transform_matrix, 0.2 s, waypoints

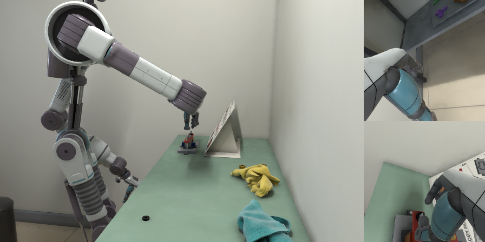R 548 286 878, -1 4 -100, 68 73 2, 17, tips 25 31 133, 26 84 135, 9 55 84. L 217 303 445, -6 16 -99, -100 -1 6, 119, tips 22 14 152, 30 -130 154, 6 -130 154. Camera 182 -1447 1281, 17 97 -20, 98 -18 0
right matrix: -0.735 0.678 -0.009 0.548 0.677 0.735 0.037 0.286 0.032 0.021 -0.999 0.878; gripper: 0.017; thumb: 0.025 0.031 0.133; index: 0.026 0.084 0.135; middle: 0.009 0.055 0.084
left matrix: 0.003 -0.998 -0.063 0.217 -0.987 -0.013 0.157 0.303 -0.158 0.062 -0.986 0.445; gripper: 0.119; thumb: 0.022 0.014 0.152; index: 0.030 -0.130 0.154; middle: 0.006 -0.130 0.154

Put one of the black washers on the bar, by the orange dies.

right matrix: -0.735 0.678 -0.012 0.548 0.677 0.735 0.034 0.286 0.032 0.018 -0.999 0.886; gripper: 0.018; thumb: 0.025 0.032 0.133; middle: 0.009 0.055 0.091
left matrix: 0.003 -0.998 -0.063 0.217 -0.987 -0.013 0.157 0.304 -0.158 0.062 -0.986 0.445
